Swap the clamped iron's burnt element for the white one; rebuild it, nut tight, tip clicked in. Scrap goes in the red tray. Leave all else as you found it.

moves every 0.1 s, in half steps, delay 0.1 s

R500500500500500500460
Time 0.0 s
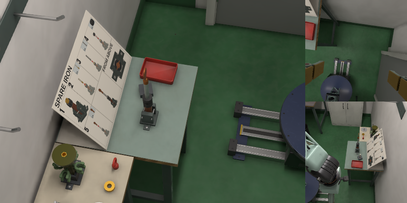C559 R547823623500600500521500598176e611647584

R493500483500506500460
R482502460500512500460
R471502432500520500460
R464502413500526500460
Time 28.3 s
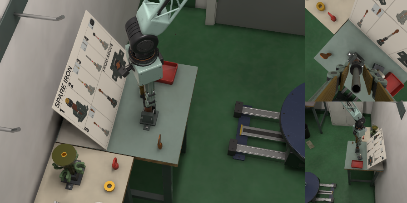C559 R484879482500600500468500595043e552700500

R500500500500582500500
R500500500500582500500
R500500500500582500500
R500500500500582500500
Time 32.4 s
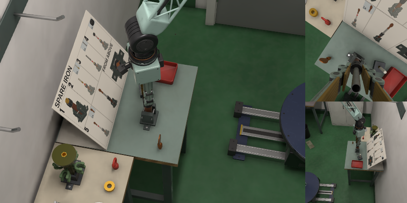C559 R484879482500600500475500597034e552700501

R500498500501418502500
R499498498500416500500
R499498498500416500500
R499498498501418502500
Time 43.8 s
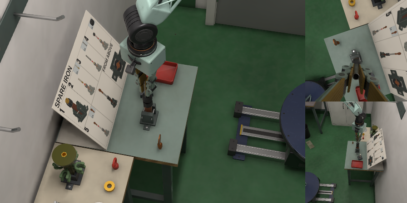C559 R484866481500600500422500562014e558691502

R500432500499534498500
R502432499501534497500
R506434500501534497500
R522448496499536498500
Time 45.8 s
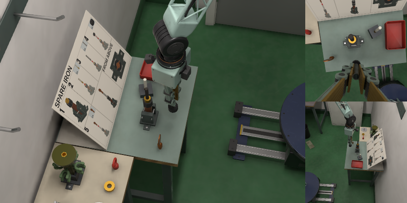C559 R506878477501600500549499587014e560691495

R500574500499536503500
R500562500499530503500
R500546500499524503500
R500522500
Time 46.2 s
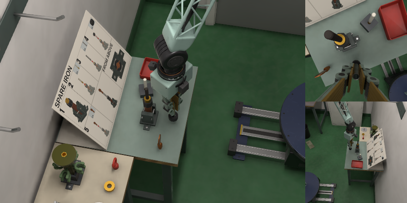C559 R506894477501600500570499572014e553703493

R500508500500504500500
R500498500
hold
R500500500
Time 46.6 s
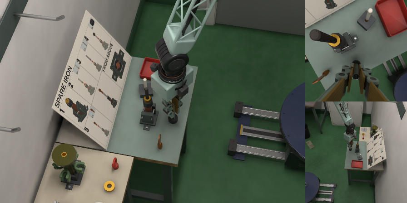C559 R506897477500600500574500567014e552705493

hold
R500510500
R500526500
R500534500
R500528500
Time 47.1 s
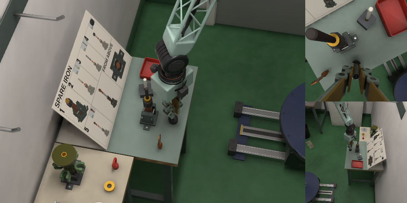C559 R506899477501600500574500568014e551707492

R500516500
R500506500
hold
hold
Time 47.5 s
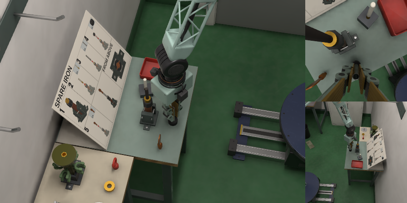C559 R506903477500600500574500568014e549710492

R500500500500500500519
hold
hold
hold
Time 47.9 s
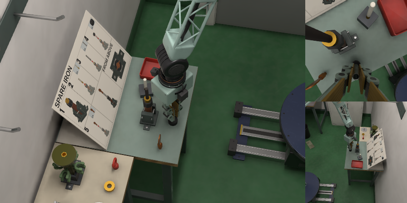C559 R506904477500600500574500568019e549710492

hold
hold
hold
R500476500
R500444500
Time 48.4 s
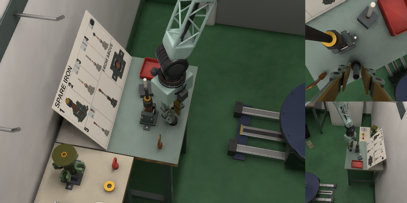C559 R506903477500600500574500568034e549710492

R500420500501500502500
R500420500503500503500
R503434501510502505500
R501450502516504509500
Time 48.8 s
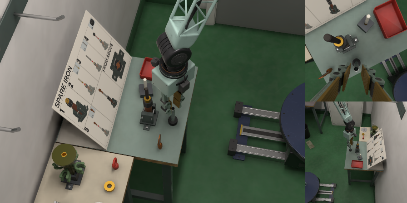C559 R506887477498600501574501567034e556698493

R498462501522504513500
R500464500523504515500
R500460500524504516500
R497460499526506518500
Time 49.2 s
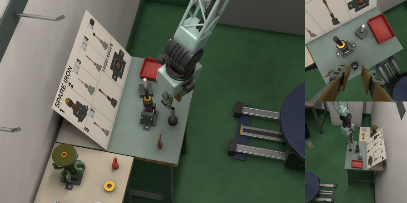C559 R506878477489598514576499565034e563691487

R496458500530506521500
R492454497533506524500
R490454495534506525500
R482462492534506525500
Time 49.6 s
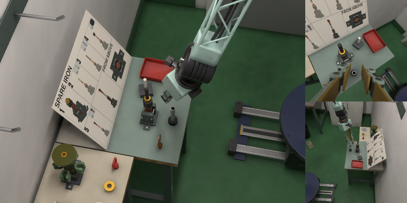C559 R505869477476591533579498562034e571687477

R477470490534506525500
R471478486536506525500
R463484482536506527500
R458492482534506527500
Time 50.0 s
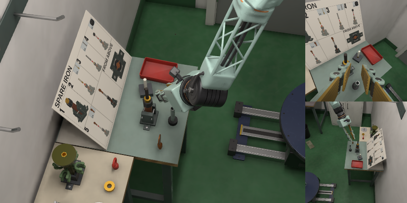C559 R500863475465577553582498558034e575691463

R457500485534506527500
R458510493531504524500
R462526506520502518500
R466534524510500509500
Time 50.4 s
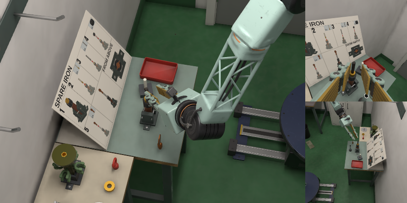C559 R491863473457559569585499553034e573707450

R471538531
R479534528
R489518515
R498506505
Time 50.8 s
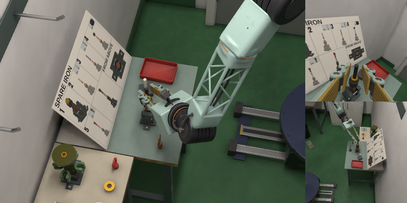C559 R486869478457556571585499553034e567717450

hold
hold
R500502500500500500466
hold
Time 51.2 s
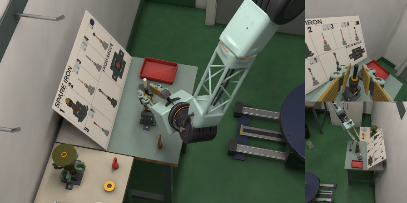C559 R486870479456556570584500554034e566717451

hold
hold
hold
hold
